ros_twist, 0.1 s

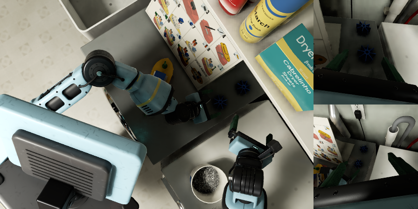R 616 -249 269, 68 21 -70, 30 -96 -1, 110. L 630 -124 60, 71 -33 -62, -42 -91 0, 86. Base. Camera 405 -33 1069, 5 6 -100, 73 -69 0

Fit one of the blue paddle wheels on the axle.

right_twist: {linear: {x: 0.000, y: 0.000, z: 0.000}, angular: {x: 0.00, y: 0.00, z: 0.00}}
right_gripper: {position: 0.110}
left_twist: {linear: {x: 0.038, y: -0.035, z: -0.059}, angular: {x: 0.00, y: 0.00, z: 0.00}}
left_gripper: {position: 0.086}
cmd_vel: {linear: {x: 0.000, y: 0.000}, angular: {z: 0.00}}
